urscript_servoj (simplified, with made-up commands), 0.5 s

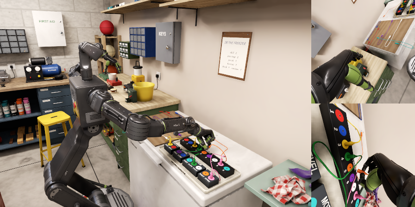R joints 66 82 -79 94 59 -32 -13, 523 -527 83, 30 -49 -82, 87 50 1, 1, tips 18 34 107, 19 55 108, 7 44 65, -10 42 58, -21 41 52. L joints 97 94 -47 111 114 -99 -2, 300 399 367, -1 0 -100, -87 49 1, 96, tips 15 12 123, 21 -106 124, 4 -106 125, -13 -107 122, -28 -104 102. Torso joints 429. Base. Camera -200 -1198 686, 46 82 -34, 87 -49 0
right: servoj([1.1468, 1.4389, -1.3747, 1.6367, 1.0294, -0.5600, -0.2354])
right: rq_move(252)
right: set_thumb([0.018, 0.034, 0.107])
right: set_index([0.019, 0.055, 0.108])
right: set_middle([0.007, 0.044, 0.065])
right: set_ring([-0.010, 0.042, 0.058])
right: set_little([-0.021, 0.041, 0.052])
left: servoj([1.6911, 1.6422, -0.8265, 1.9453, 1.9977, -1.7257, -0.0339])
left: rq_move(0)
left: set_thumb([0.015, 0.012, 0.123])
left: set_index([0.021, -0.106, 0.124])
left: set_middle([0.004, -0.106, 0.125])
left: set_ring([-0.013, -0.107, 0.122])
left: set_little([-0.028, -0.104, 0.102])
set_torso([0.429])
set_base([0.000, 0.000, 0.0000])

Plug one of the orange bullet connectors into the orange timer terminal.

right: servoj([1.1170, 1.4363, -1.3837, 1.6480, 0.9711, -0.5353, -0.1753])
right: rq_move(255)
right: set_thumb([0.018, 0.037, 0.105])
right: set_index([0.020, 0.051, 0.105])
right: set_little([-0.022, 0.042, 0.052])
